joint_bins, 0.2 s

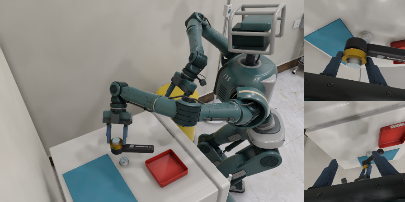R joints 130 -6 -92 96 -84 65 -111, 348 200 169, 45 37 -81, -64 77 0, 80. L joints 120 38 -123 74 -95 102 -62, 546 405 106, -2 58 -82, -100 -3 0, 53. Torso joints 252. Base. Camera 242 1095 892, 17 -76 -62, -98 -19 -3

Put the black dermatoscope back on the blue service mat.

128 128 128 128 128 128 128 185 130 143 126 127 112 102 78 98 128 128 128 128
